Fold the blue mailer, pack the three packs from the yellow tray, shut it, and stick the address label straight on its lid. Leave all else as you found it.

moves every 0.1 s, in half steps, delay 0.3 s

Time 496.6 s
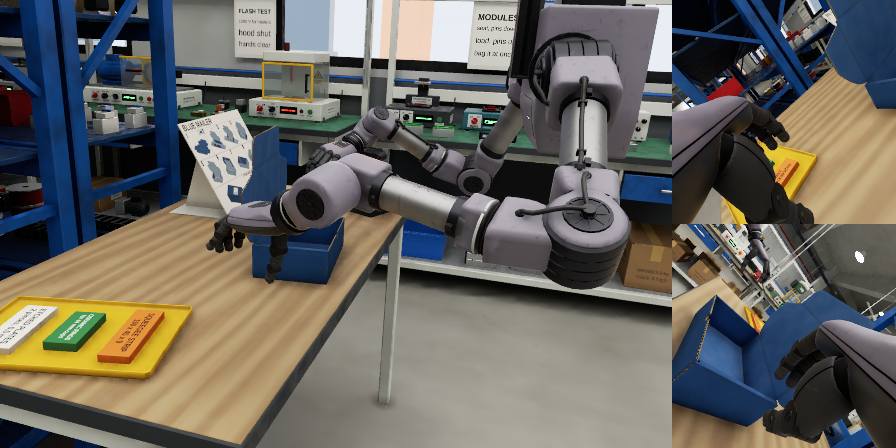C518 R496585607457585470462453420034t515522625i523571626m505571625r487571622l467572609e599578625 L470580456475594524576534445075t515498624i525408626m505408625r485407622l463409608e576549406

L484504368492444483500
L487504368492442483500
L495508370492442486500
L502510370494442487500
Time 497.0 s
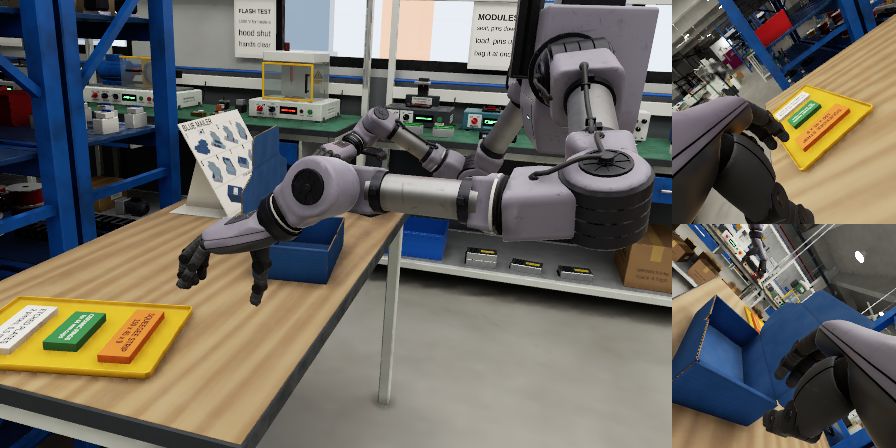C518 R496585607457585470462453420034t515522625i523571626m505571625r487571622l467572609e599578625 L465579428481598510596520479076t515499624i525408626m505407625r485407622l463410609e577534398

L512512366496440488500
L517512369497440489500
L528516370499440490500
L537518370501438491500
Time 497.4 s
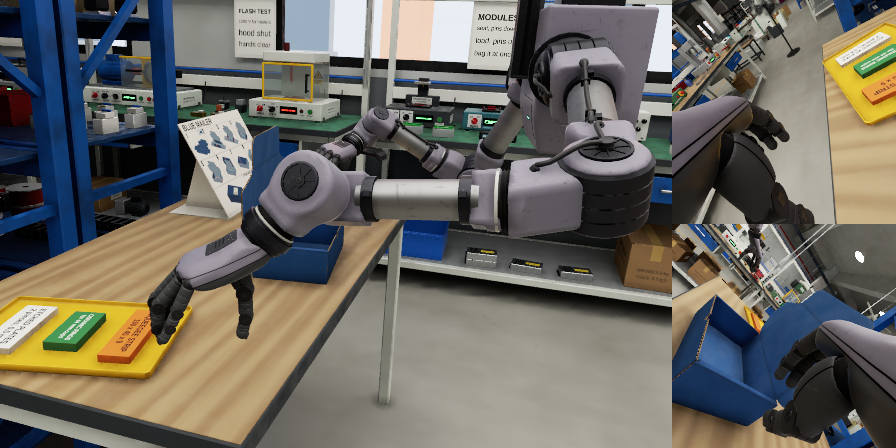C518 R496585607457585470462453420034t515522625i523571626m505571625r487571622l467572609e599578625 L464581400490599500597510520076t515499624i525408626m505407625r485407622l463410609e576530397

L547520374500440493500
L554522378501440494500
L562522383503442495500
L565520394504448498500
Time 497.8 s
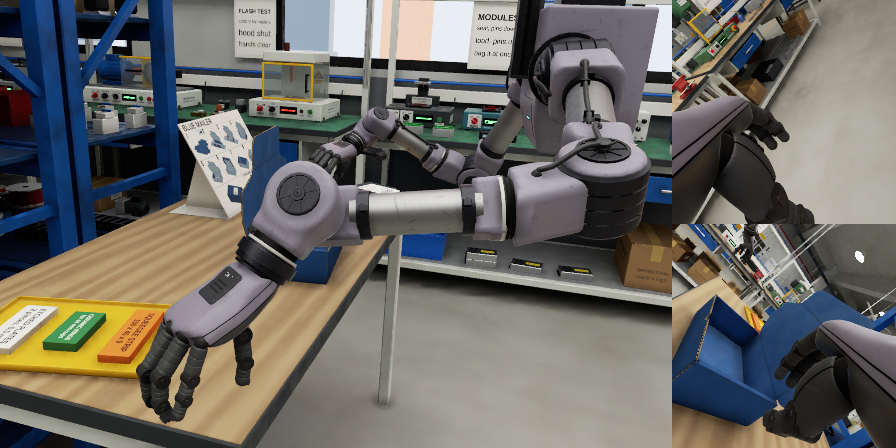C518 R496585607457585470462453420034t515522625i523571626m505571625r487571622l467572609e599578625 L471583372497600498580504560076t515499624i525408626m505407625r485407622l463410609e575531398

L545514431501466498500
hold
L502504501
hold
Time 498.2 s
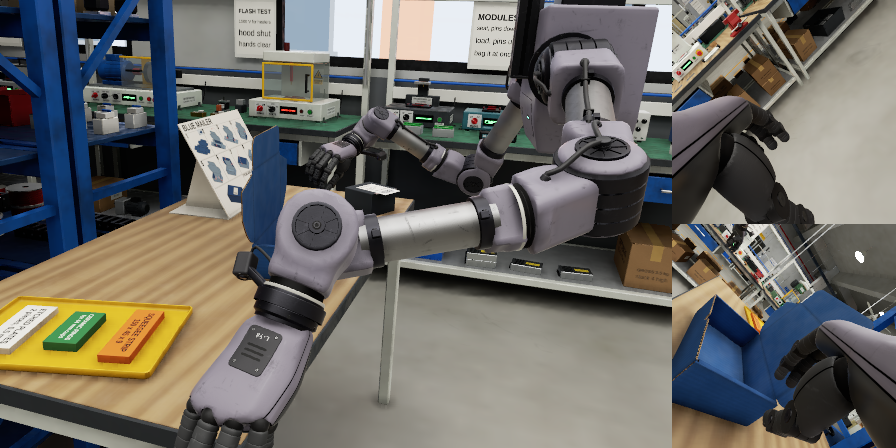C518 R496585607457585470462453420034t515522625i523571626m505571625r487571622l467572609e599578625 L483587349499600500551500586076t515499624i525408626m505407625r485407622l463410609e574530398

hold
B498503496
B495509488
B492515478
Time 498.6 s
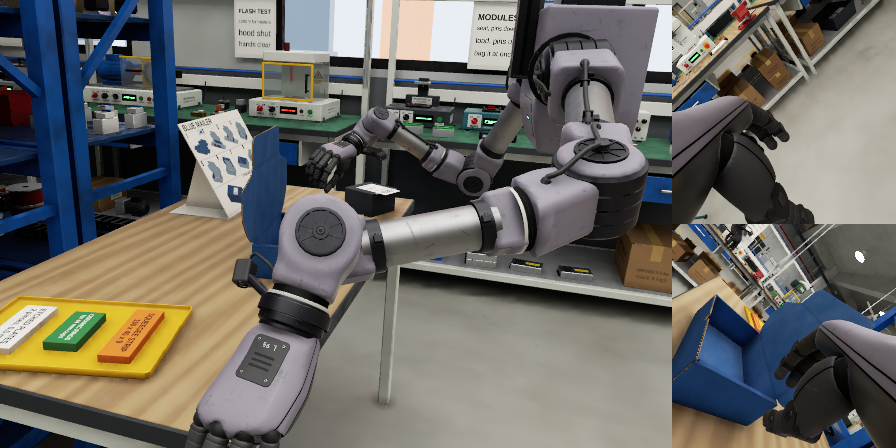C518 R496585607457585470462453420034t515522625i523571626m505571625r487571622l467572609e599578625 L484588348500600500549500587076t515499624i525408626m505407625r485407622l463410609e574531398

B489521469
B486527462
B483533454
B480538446
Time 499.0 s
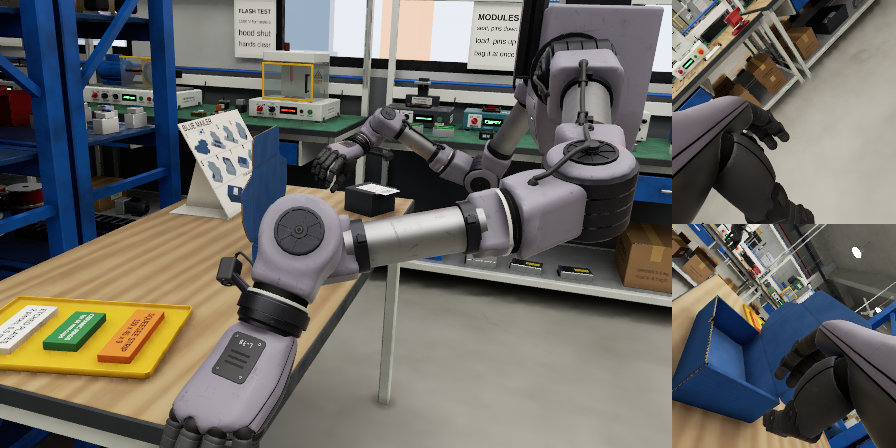C518 R501585607455585472458453422034t515522625i523571626m505571625r487571622l467572609e603578622 L477588349500600500553500585076t515499624i525408626m505407625r485407622l463410609e571531396

B478543439
B476547433
B475551428
B474553426
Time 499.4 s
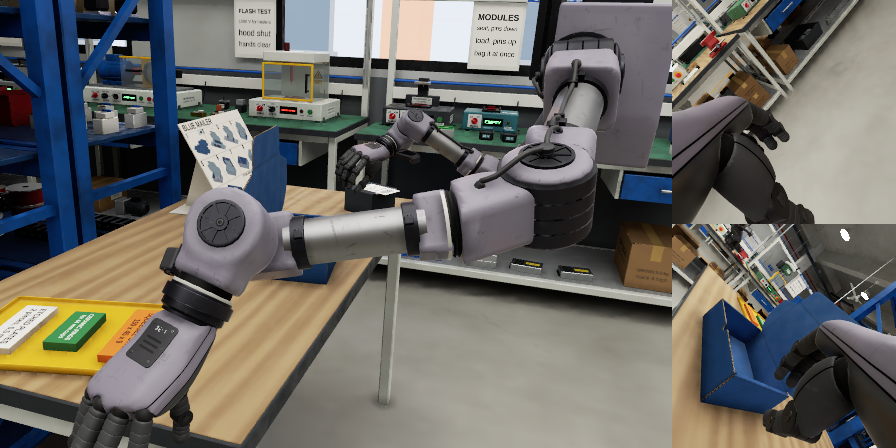C518 R518585607452585479448453429034t515522625i523571626m505571625r487571622l467572609e620578608 L457588355500600500564500577076t515499624i525408626m505407625r485407622l463410609e557531389

B473556422
B473557420
B472559417
B472558418
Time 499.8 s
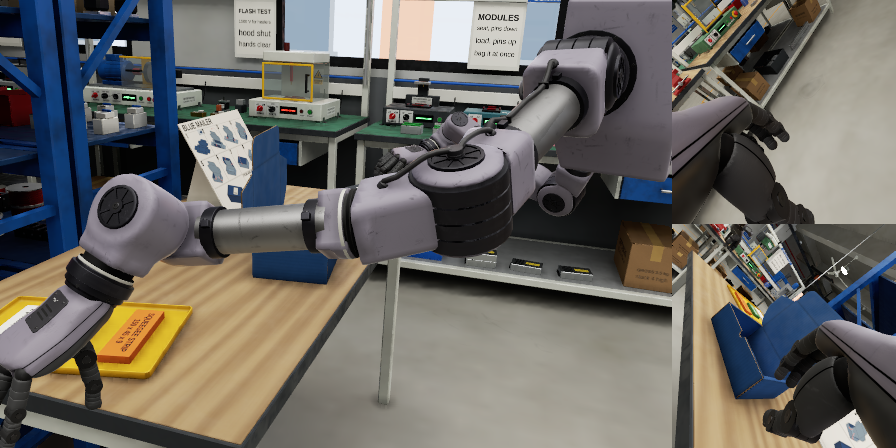C518 R542585603448585490433453442034t515522625i523571626m505571625r487571622l467572609e642578582 L428588370500600500579500561076t515499624i525408626m505407625r485407622l463410609e534531381

B472558419
B472558419
B474554424
B475552426
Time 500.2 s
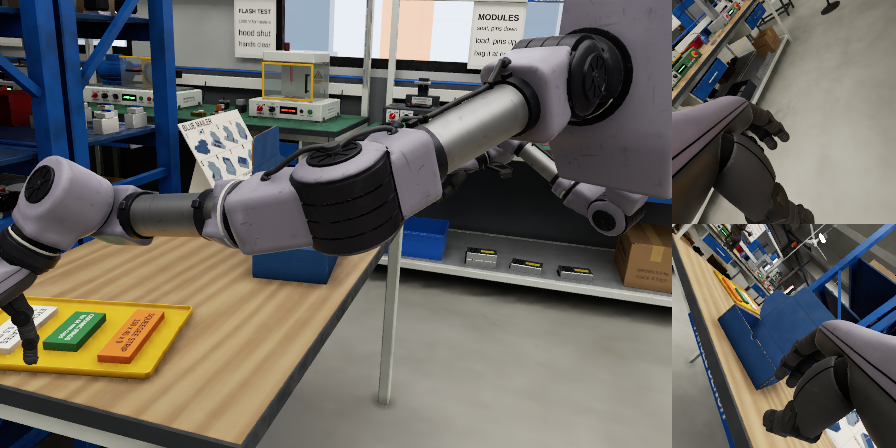C518 R568584591448585503421453460034t515522625i523571626m505571625r487571622l467572609e659578548 L400588395500600500592500539076t515499624i525408626m505407625r485407622l463410609e505531379

B476549430
B477546435
B479541443
B481537448
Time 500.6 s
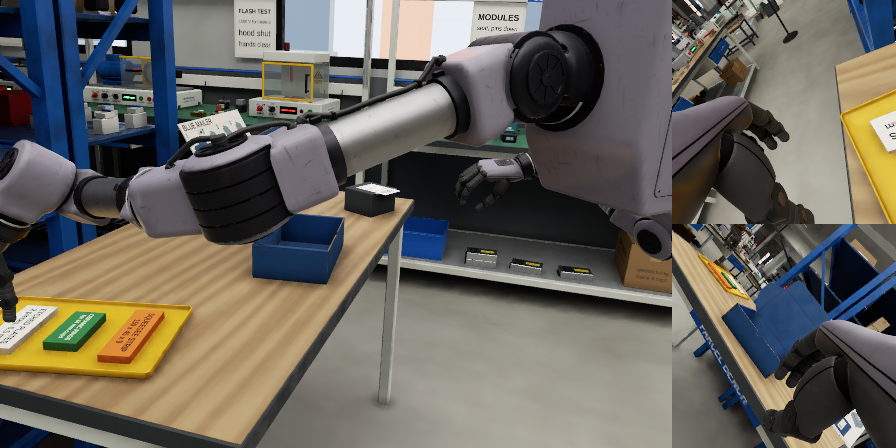C518 R589585576450585515414453479034t515522625i523571626m505571625r487571622l467572609e667578512 L380588422500600500598500517076t515499624i525408626m505407625r485407622l463410609e479531383

B484530456
B487524465
B490519473
B493512482
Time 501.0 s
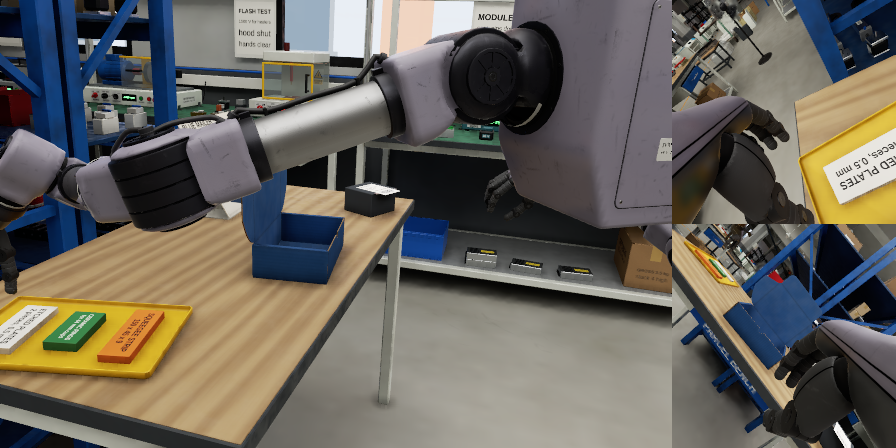C518 R601585561453585523412453494034t515522625i523571626m505571625r487571622l467572609e668578483 L369588445500600500600500501076t515499624i525408626m505407625r485407622l463410609e459531390

B496506491
hold
hold
hold
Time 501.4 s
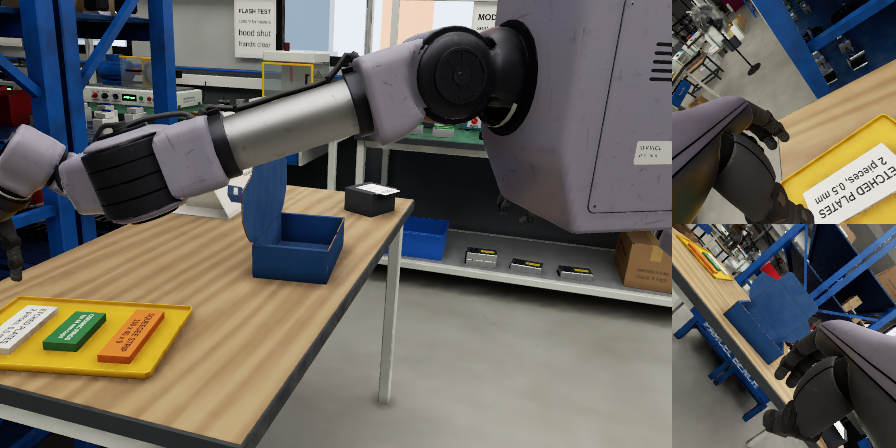C518 R605585554455585527412453501034t515522625i523571626m505571625r487571622l467572609e666578470 L366587455500600500600500493076t515499624i525408626m505407625r485407622l463410609e450531395

hold
hold
hold
L506538518t500498500i500501500m500502500r500501500l500499500
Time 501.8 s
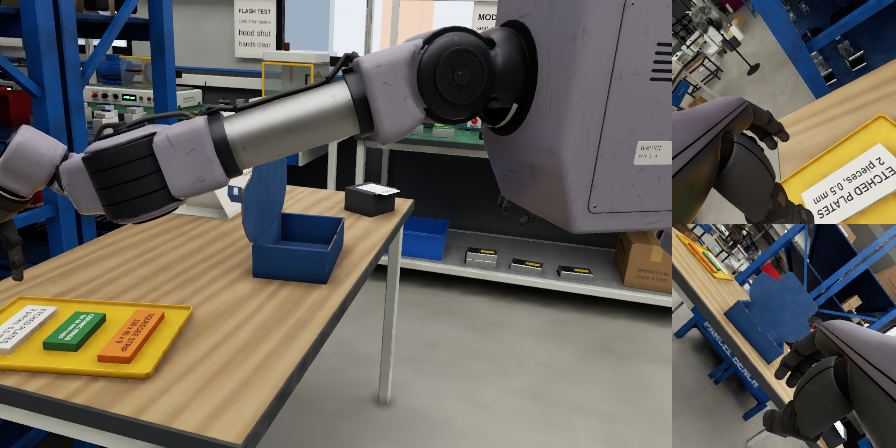C518 R606585554455585527412453500034t515522625i523571626m505571625r487571622l467572609e666578469 L366588455500600500600500493076t515499624i525408626m505407625r485407622l463410609e450531395

L512578538500498500500t501497500i500501500m500501500r500503500
L523598551t501488500i500505500m500503500
L521592550500498500500t500499500i500501500m500501500
L512568531t500502500l500501500
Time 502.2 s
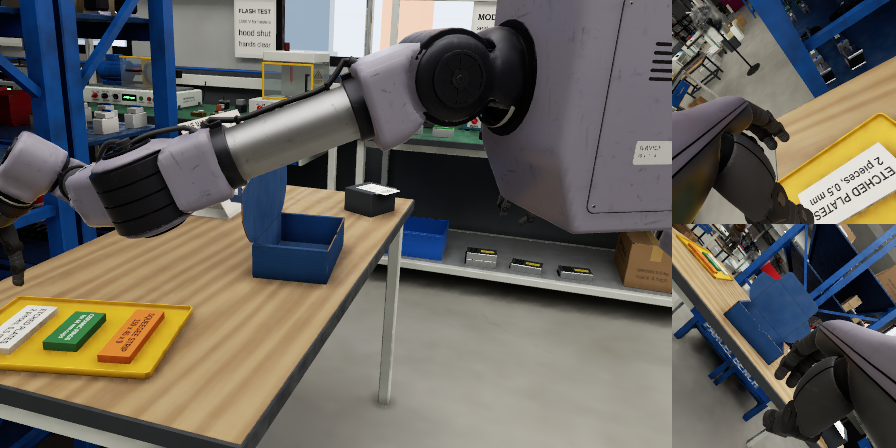C518 R605585554455585526412453500034t515522625i523571626m505571625r487571622l467572609e666578469 L366593457500600500600500493075t515498624i525408626m505408625r485407622l463409609e451536397

L504548512
L500538500499500502500
L500536500l500501500
L502522501l500501501
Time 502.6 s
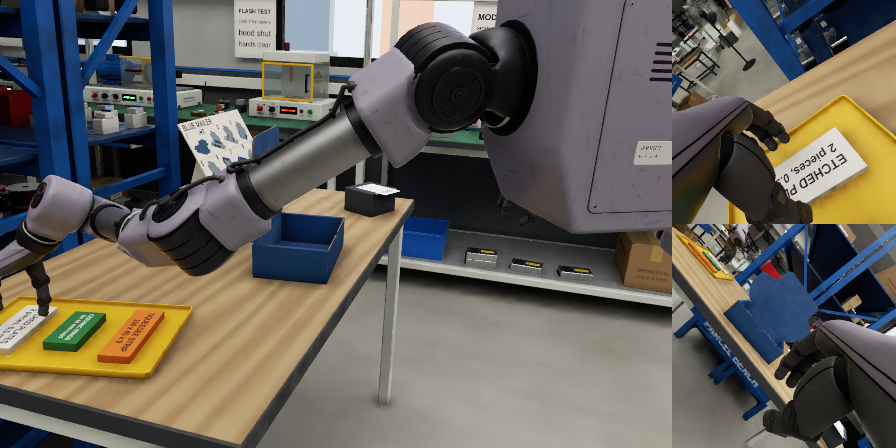C518 R606585554455585527412453500034t515522625i523571626m505571625r487571622l467572609e666578469 L370609465501600500600499495070t515495625i524410626m505409625r485410622l463410609e460553414

Ll500501501
hold
Ll500499500
Lt500499500m500502500r500501500l500501500
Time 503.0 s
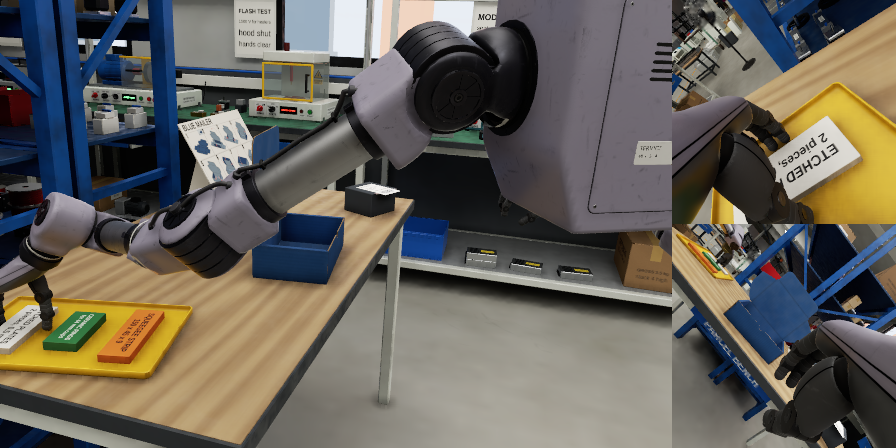C518 R606585554455585527412453500034t515522625i523571626m505571625r487571622l467572609e666578469 L370615465500600500600500495072t515497625i524410626m505409625r485410622l463411609e462555418

Lt500496500i500503500m500505500r500504500l501505500
Lr500504500
Lt500496500i500503500m500505500r500505500l501505500
Lt500496500i500504500m500505500r500505500l501505500
Lt500496500m500505500r500505500l501505500
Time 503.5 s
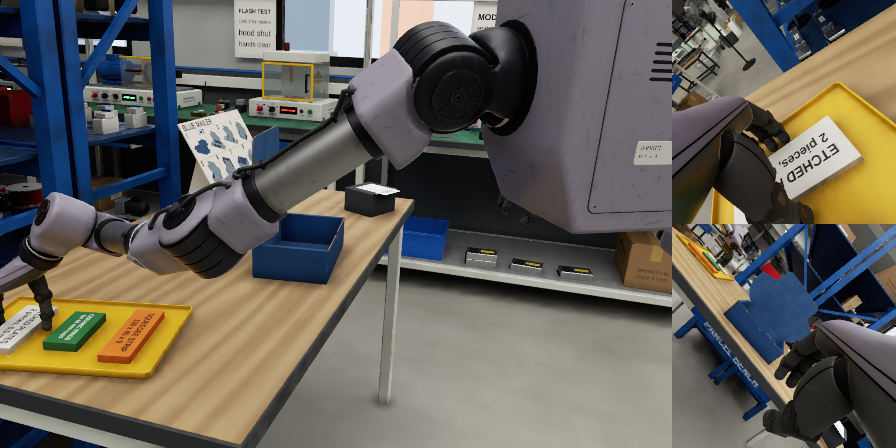C518 R606585554455585527412453500034t515522625i523571626m505571625r487571622l467572609e666578469 L370615465500600500600500495070t515496625i524410626m505411625r485411622l464413609e462555418

Lt500496500i500504500m500505500r500505500l501505500
Lt500496500i500504500m500505500r500505500l501505500
Lt500501500i500504500m500501500r500505500l501505500
Li500504500m500499500r500500499l501505500
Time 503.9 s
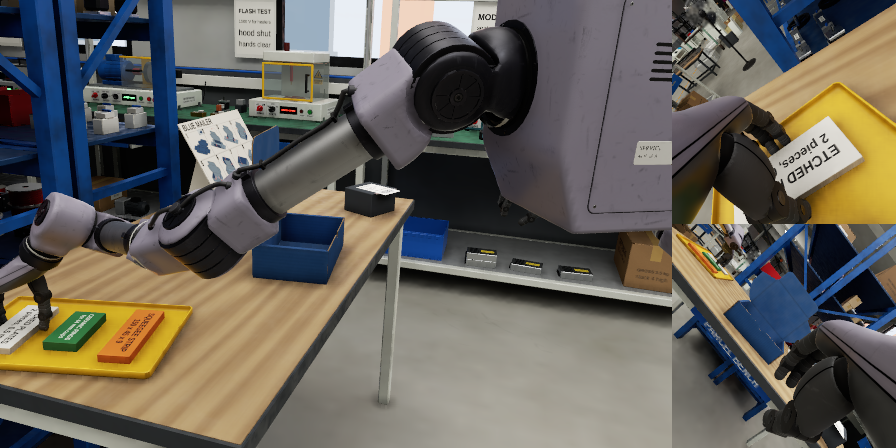C518 R606585554455585527412453500034t515522625i523571626m505571625r487571622l467572609e666578469 L370615465500600500600500495059t515491625i524415626m505417625r486417622l465420609e462555418

Li500505500r500499500l501505500
Li500505500l501505500
Lt500496500i500502500m500502500l499497500
Lt500488499i500504499m500504499r500501500
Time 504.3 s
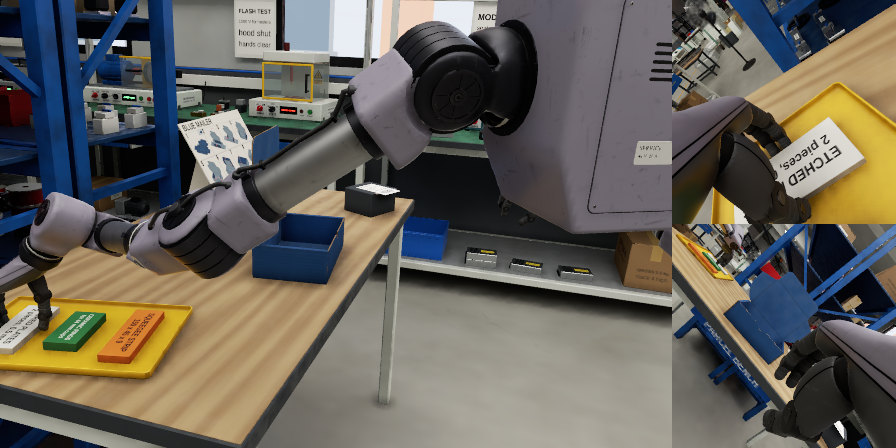C518 R606585554455585527412453500034t515522625i523571626m505571625r487571622l467572609e666578469 L370615465500600500600500495057t515491625i524419626m505419626r486421622l466426609e462555418

Lt501481498i500507499m500505499r500502500
Lt501482498i499509499m500504499r500503499
Lt501481498i499512499m500507499l500501500
Li499512498l500502500
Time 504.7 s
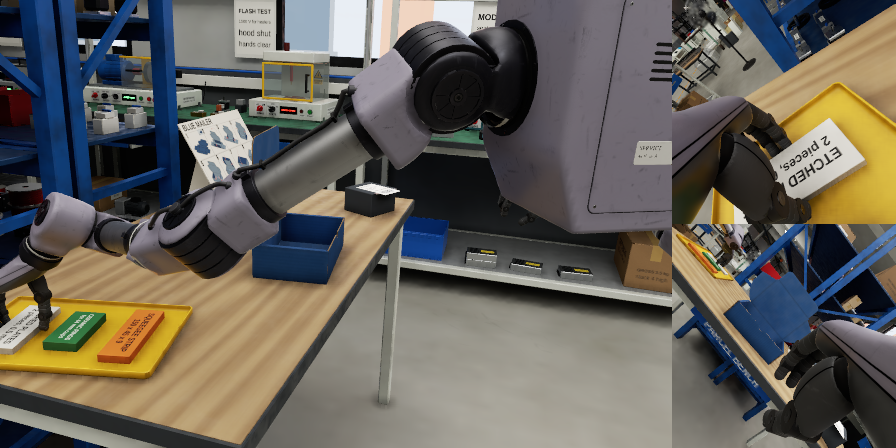C518 R606585554455585527412453500034t515522625i523571626m505571625r487571622l467572609e666578469 L370615465500600500600500495055t515491624i523421626m505420625r486419622l466426609e462555418

Lr500502500
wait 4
L498498499
hold
hold
hold
L500472500t503481498i499510499
L503442502
L519422507
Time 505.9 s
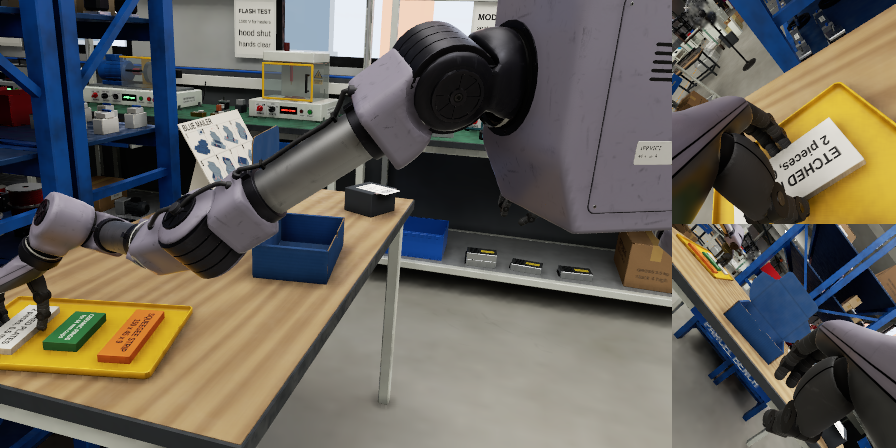C518 R606585554455585527412453500034t515522625i523571626m505571625r487571622l467572609e666578469 L370615465500600500600500495053t515489624i523422625m505421625r486421622l466427609e462555418

L548422518500502500500
L586444532500506500500
L615470542499508497500
L628482548499508497500
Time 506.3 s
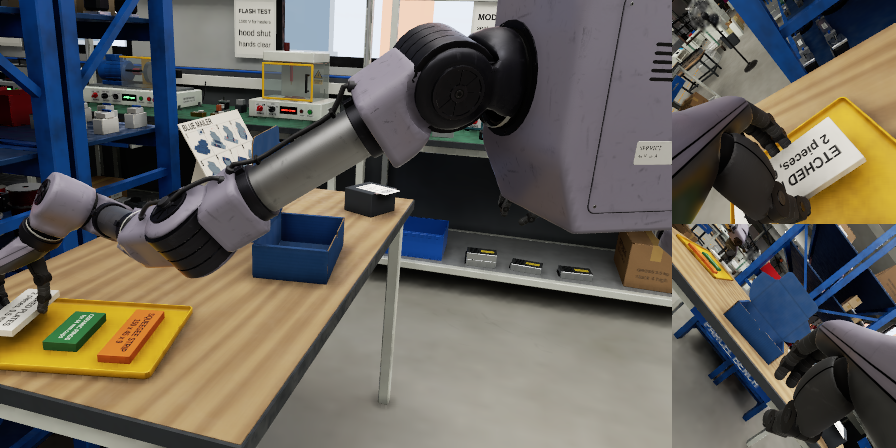C518 R605585554455585526412453500034t515522625i523571626m505571625r487571622l467572609e666578469 L371605466500600500600500495053t516489624i523421626m505421625r486421622l466427609e459552410

L627484550501508498500
L627482550499508497500
L630482549499508497500
L629482551499508497500t500481498r500502500
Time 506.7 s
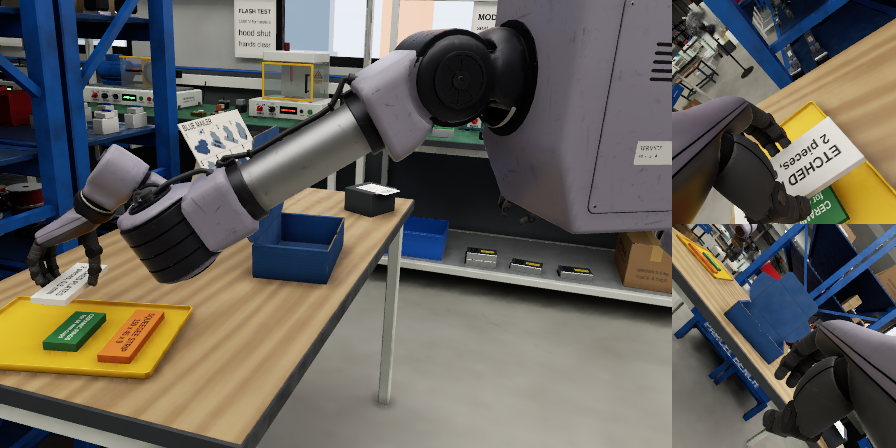C518 R606585554455585526412453500034t515522625i523571626m505571625r487571622l467572609e666578469 L394596474499600500600501490053t516489624i523421626m505421625r486421622l466427609e458549398

L625482548499508497500
L629480551501508498500
L629482551500508500500
L629484551498508499500
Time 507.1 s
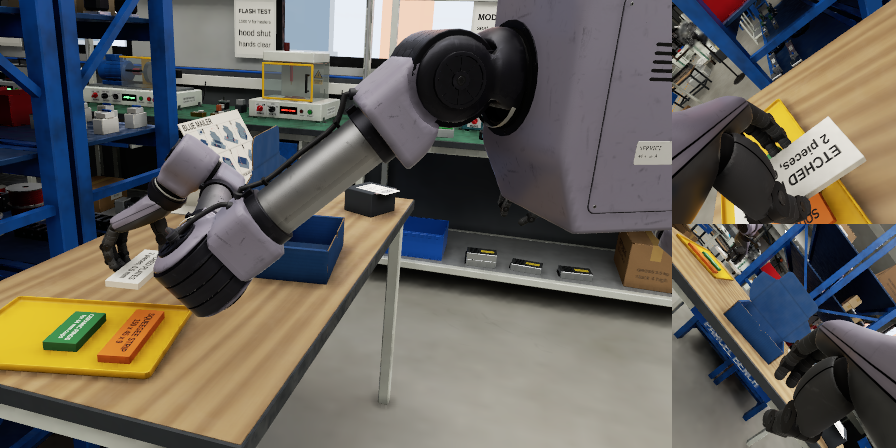C518 R606585554455585527412453500034t515522625i523571626m505571625r487571622l467572609e666578469 L421592484499600500599501485053t516489624i523421626m505421625r486421622l466427609e467562402

L631482550499508497500
L627482550499508497500
L626482551498508499500
L612486559500508500500
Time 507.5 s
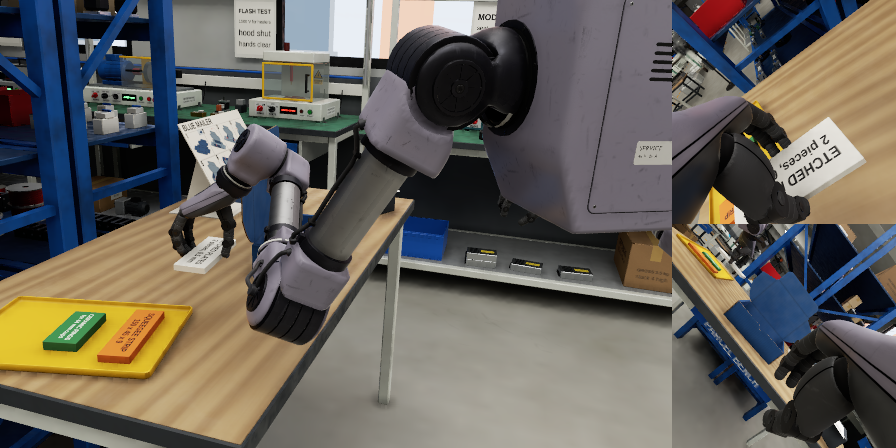C518 R605585554455585527412453501034t515522625i523571626m505571625r487571622l467572609e666578469 L448588495499600500598501479053t515489624i523421626m505421625r486421622l466427609e493580420

L591490570500508500500
L554498587500508500500
L521506604500506500500
L507510612500506500500
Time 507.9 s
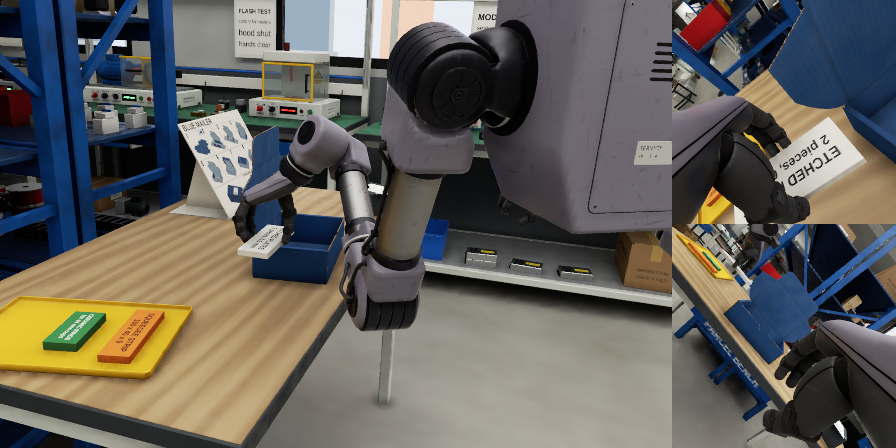C518 R606585554455585527412453500034t515522625i523571626m505571625r487571622l467572609e666578469 L474585506500600500596500473053t515489624i523421626m505421625r486421622l466427609e525584439

L506512616501506498500
L508512613501506498500
L507512612503506499500
L505512614503506499500
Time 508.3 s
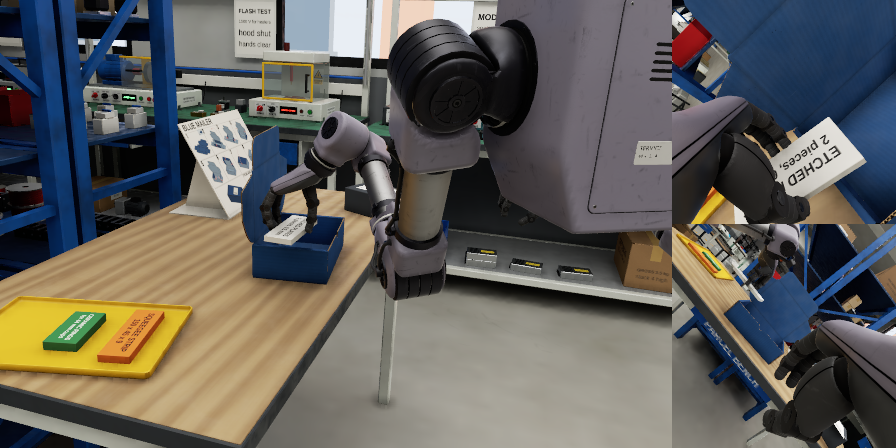C518 R605585554455585527412453501034t515522625i523571626m505571625r487571622l467572609e666578469 L482585527499600499595501468053t515489624i523421626m505421625r486421622l466427609e534577454

L503514605503506499500
L502534574
L499558537
L498574511
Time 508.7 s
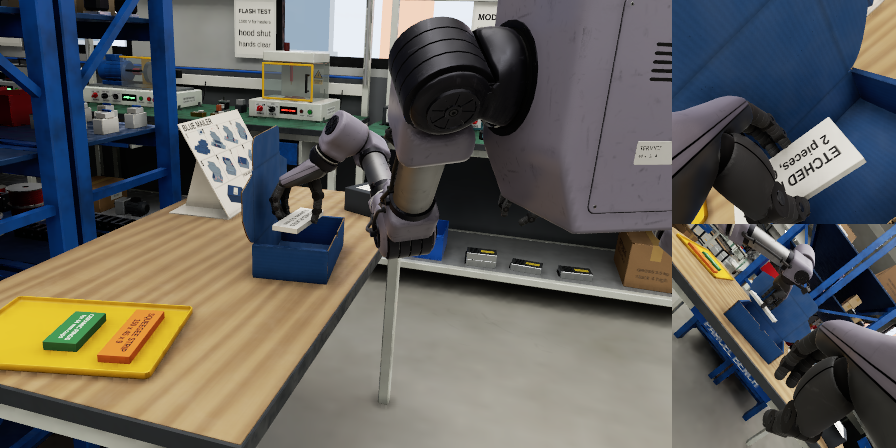C518 R606585554455585527412453501034t515522625i523571626m505571625r487571622l467572609e666578469 L484588551500600499593500464053t515489624i523421626m505421625r486421622l466427609e531565469

L497578501
L496582500
L497576498t502481498
L498546499
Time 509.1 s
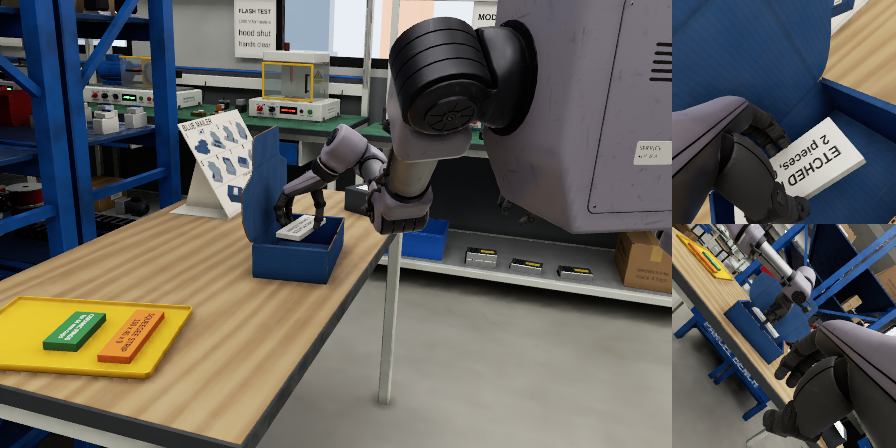C518 R606585554455585527412453500034t515522625i523571626m505571625r487571622l467572609e666578469 L485598562500600500593500462053t515489624i523421626m505421625r486421622l466427609e530559475

hold
hold
hold
hold
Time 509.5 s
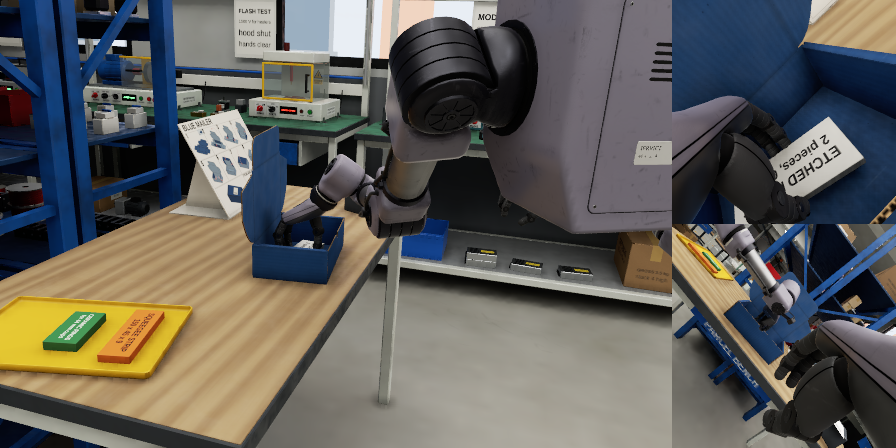C518 R606585554455585527412453500034t515522625i523571626m505571625r487571622l467572609e666578469 L484613562500600500593500463053t515489624i523421626m505421625r486421622l466427609e528560474

L501504498
L500508500
L500510500499502502500
L500506500
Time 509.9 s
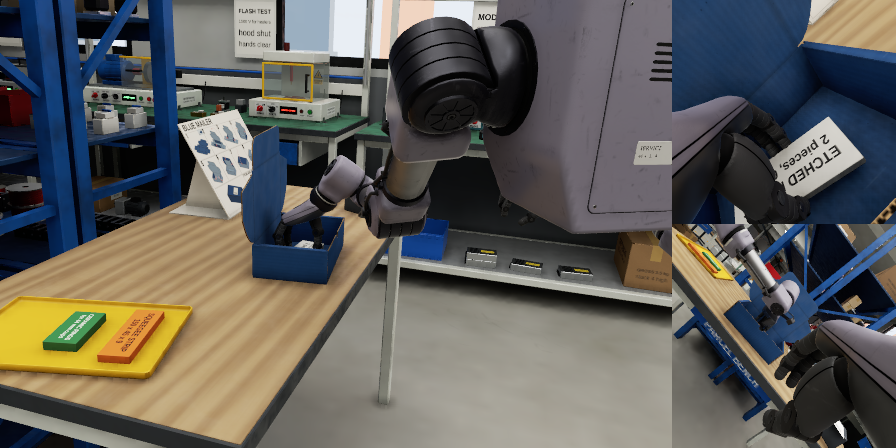C518 R606585554455585527412453500034t515522625i523571626m505571625r487571622l467572609e666578469 L484613562500600500593500463053t515489624i523421626m505421625r486421622l466427609e528560474

L500508500
L500510500
L500508500
L501498498
